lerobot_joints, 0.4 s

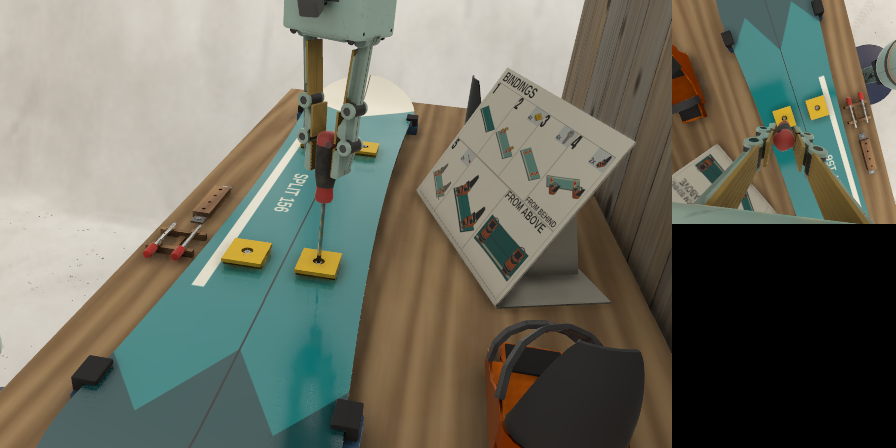R joints 90 27 101 -2 52 119, 26 -729 181, -3 1 -100, 46 89 -1, 32. Torso joints 20. Base. Camera -764 -834 483, 88 10 -46, 14 -99 7
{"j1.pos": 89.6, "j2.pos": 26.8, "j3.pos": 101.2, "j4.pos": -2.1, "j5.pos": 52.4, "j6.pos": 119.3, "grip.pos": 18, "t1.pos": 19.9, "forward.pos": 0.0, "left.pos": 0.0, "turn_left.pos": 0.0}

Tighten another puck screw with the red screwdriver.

{"j1.pos": 89.6, "j2.pos": 26.4, "j3.pos": 100.9, "j4.pos": -2.0, "j5.pos": 53.0, "j6.pos": 120.2, "grip.pos": 13, "t1.pos": 19.9, "forward.pos": 0.0, "left.pos": -0.1, "turn_left.pos": 0.0}
